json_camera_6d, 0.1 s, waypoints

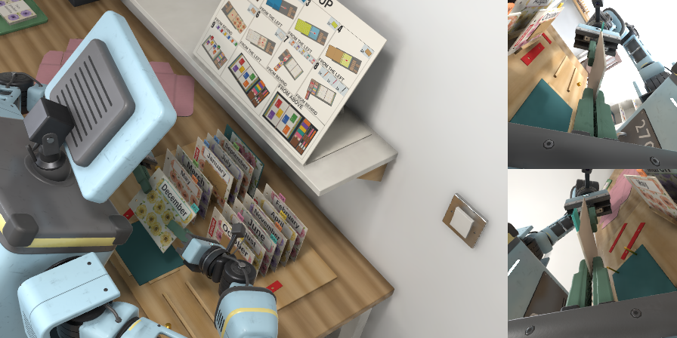R -174 128 1566, -67 -50 55, 51 23 83, 4. L -245 44 1635, 44 75 -49, -51 -23 -83, 1. Base. Camera 1380, 10 -69 -72
{"right": {"position": [-0.174, 0.128, 1.566], "rotation": [0.541, -0.835, -0.101, 0.506, 0.227, 0.832], "gripper": 0.004}, "left": {"position": [-0.245, 0.044, 1.635], "rotation": [0.733, -0.617, -0.285, -0.515, -0.230, -0.826], "gripper": 0.001}, "base": [0.000, 0.000, 0.000]}

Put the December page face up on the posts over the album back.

{"right": {"position": [-0.173, 0.129, 1.566], "rotation": [0.542, -0.835, -0.093, 0.505, 0.235, 0.830], "gripper": 0.000}, "left": {"position": [-0.244, 0.043, 1.635], "rotation": [0.733, -0.617, -0.285, -0.515, -0.230, -0.826], "gripper": 0.000}, "base": [0.000, 0.000, 0.000]}
